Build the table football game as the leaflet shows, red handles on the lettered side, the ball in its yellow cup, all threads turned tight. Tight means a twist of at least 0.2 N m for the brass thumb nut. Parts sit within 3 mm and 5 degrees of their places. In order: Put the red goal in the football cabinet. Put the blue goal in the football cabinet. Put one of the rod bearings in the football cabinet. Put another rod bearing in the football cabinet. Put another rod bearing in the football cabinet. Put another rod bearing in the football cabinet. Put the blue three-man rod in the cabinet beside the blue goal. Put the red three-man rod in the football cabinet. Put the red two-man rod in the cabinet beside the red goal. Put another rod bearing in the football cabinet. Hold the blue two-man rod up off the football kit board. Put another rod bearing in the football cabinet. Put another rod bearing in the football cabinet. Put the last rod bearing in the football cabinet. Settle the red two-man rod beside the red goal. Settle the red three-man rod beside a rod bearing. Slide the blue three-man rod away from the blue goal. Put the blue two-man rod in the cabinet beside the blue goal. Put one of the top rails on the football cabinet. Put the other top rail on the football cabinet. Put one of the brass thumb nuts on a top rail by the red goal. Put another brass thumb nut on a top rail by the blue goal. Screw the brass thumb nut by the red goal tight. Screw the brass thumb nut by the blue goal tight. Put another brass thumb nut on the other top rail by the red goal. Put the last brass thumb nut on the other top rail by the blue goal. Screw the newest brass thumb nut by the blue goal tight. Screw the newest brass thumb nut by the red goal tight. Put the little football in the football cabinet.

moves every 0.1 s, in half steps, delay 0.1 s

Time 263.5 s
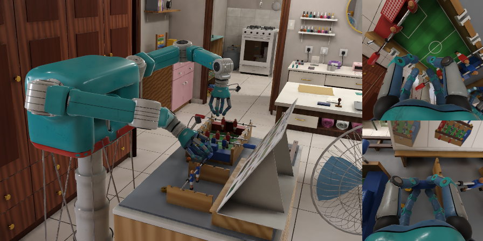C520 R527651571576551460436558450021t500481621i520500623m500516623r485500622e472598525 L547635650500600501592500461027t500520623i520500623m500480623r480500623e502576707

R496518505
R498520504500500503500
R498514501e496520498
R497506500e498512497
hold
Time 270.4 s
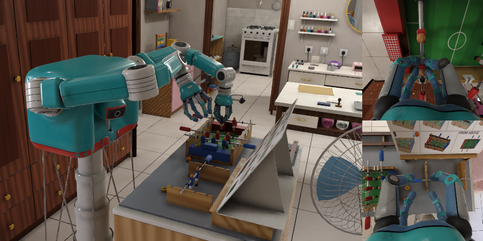C520 R520611567551582474417538459044t500471623i529500623m500529623r471500623e470570512 L553648664500600499538499408015t500513623i515500622m500485623r486500623e499579711

L500506500501502502500
L500516500502502503500
L500518500502502503500
L500512500
L497510500
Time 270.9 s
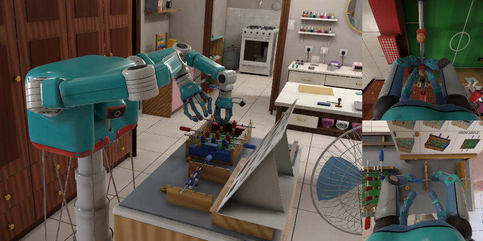C520 R520611567551582474417538459044t500471623i529500623m500529623r471500623e470570512 L553651664498600501537501407015t500513623i515500622m500485623r486500623e500580710

L497510500t500492496m501515492
L498506501
hold
hold
hold
Lt500496498i494500497m501508496r506500497
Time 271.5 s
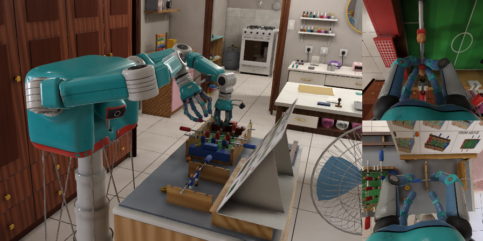C520 R520611567551582474417538459044t500471623i529500623m500529623r471500623e470570512 L553653664498600501537501407017t500514623i516500623m500484624r485500624e501582710

Lt500501500i499500500m500501500r501500500
Lt500502500i502500500m500499500r499500500
Lt500503500i503500500m500497500r498500500
Lt500503500i504500500m500496500r497500500
Lt500507500i507500500m500493499r492500499
Li505500500
Lm500496500
Lt500502500
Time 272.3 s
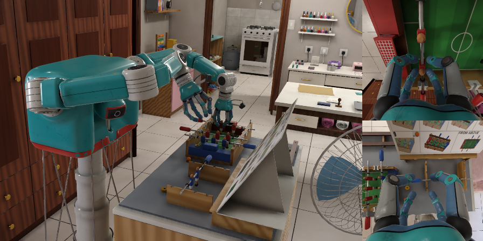C520 R520611567551582474417538459044t500471623i529500623m500529623r471500623e470570512 L553653664498600501537501407030t500521623i522500623m500478623r479500623e501581710

hold
R491492492501502502500 L497488500i501500501
R479482478504504502500 L497468500
R459480458506506505500e482474446 L499452498
R439486439512508509500e475476426 L498444494
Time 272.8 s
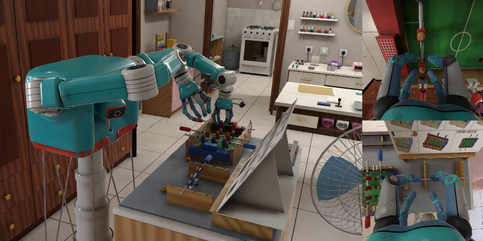C520 R518610565550583474416538461044t500471623i529500623m500529623r471500623e470569509 L553651664498600501537501407034t500523623i523500623m500476623r476500623e500580710

R427492427513510510500e465476414 L496446485
R425494424514512512500e457478410 L493450470500498500500
R427494423512512513500e453488411 L487460447500494500500t500498500i497500499m500503499r501500500
R425496424512512513500e449500413 L480474420499492498500t500495498i491500497m500509497r507500498e531500472
R425496424511512512500 L478486401499492498500t500499500i497500499m500503499r501500500e543506458
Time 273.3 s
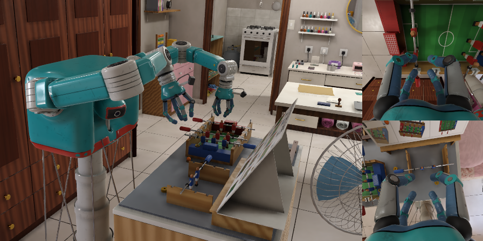C520 R500608546540589480410534472044t500471623i529500623m500529623r471500623e460563487 L551638657498600500539501408033t500523623i523500623m500477623r476500623e502577708

R427496423511512512500 L476494395500492497500i501500501m500499501r501500501
R427496423511512514500 L475500396502492499500
R428496424511512514500 L476504398500494500500i502500501m500498501r499500501
R426496425510512513500 L481516419499500498500i501500500
R425496424510514513500 L487532452499512498500
